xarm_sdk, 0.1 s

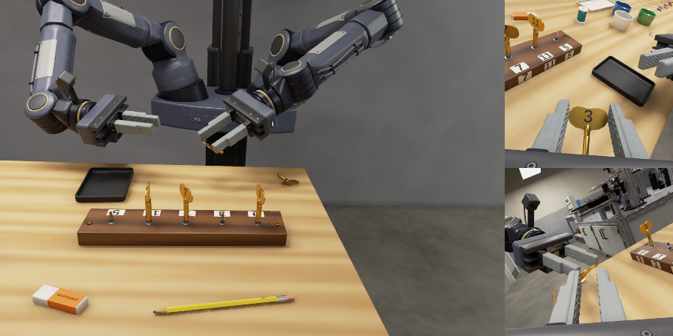R 624 -109 115, 24 97 3, 92 -22 -33, 16. L 631 9 96, 52 -73 -43, -75 -64 18, 39. Camera 1334 72 356, -91 2 -41, 0 100 7
right.set_servo_cartesian([623.8, -109.3, 115.4, -84.7, -70.8, -18.8])
right.set_gripper_position(120)
left.set_servo_cartesian([630.6, 8.6, 95.7, 156.9, -61.8, -28.8])
left.set_gripper_position(298)

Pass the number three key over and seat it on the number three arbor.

left.set_servo_cartesian([631.7, 10.6, 108.0, 146.5, -69.3, -24.5])
left.set_gripper_position(223)
